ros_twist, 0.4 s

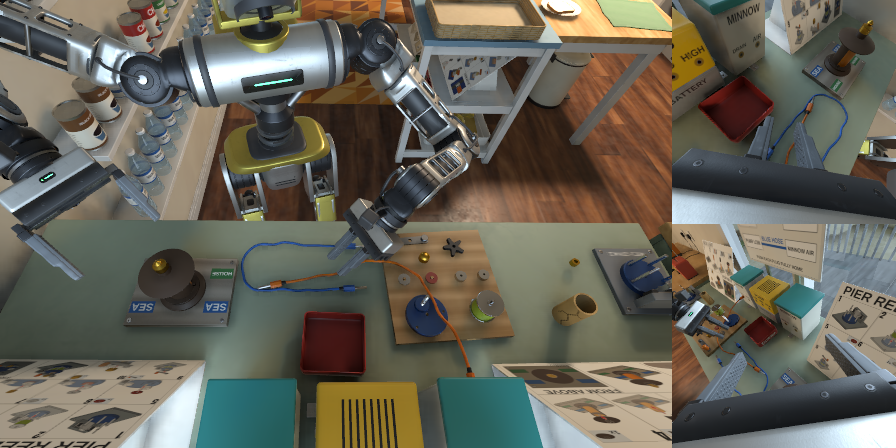R 381 -282 328, 67 47 -57, 57 -82 0, 110. L 423 42 154, 16 -69 -71, -98 -22 0, 29. Base. Camera 691 -63 742, -51 18 -84, 29 96 3

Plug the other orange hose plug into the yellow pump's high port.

right_twist: {linear: {x: 0.000, y: 0.000, z: 0.000}, angular: {x: 0.00, y: 0.00, z: 0.00}}
right_gripper: {position: 0.110}
left_twist: {linear: {x: -0.106, y: -0.141, z: -0.138}, angular: {x: -0.03, y: -0.02, z: -0.61}}
left_gripper: {position: 0.029}
cmd_vel: {linear: {x: 0.000, y: 0.000}, angular: {z: 0.000}}
